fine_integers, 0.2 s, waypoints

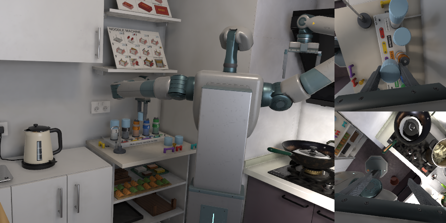R 176 -329 569, 0 0 -100, -13 -99 0, 128. L 586 584 182, 0 -1 -100, 64 77 -1, 59. Base. Camera -1409 -33 651, 96 21 -19, 23 -97 6
17585,-32867,56878,31325,-2046,-52,12800,58625,58437,18209,10725,29518,-235,5904,0,0,0

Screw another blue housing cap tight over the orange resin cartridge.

17598,-32918,56858,31325,-2045,-61,12800,61352,63348,17969,3581,31191,1,4387,1,4,3
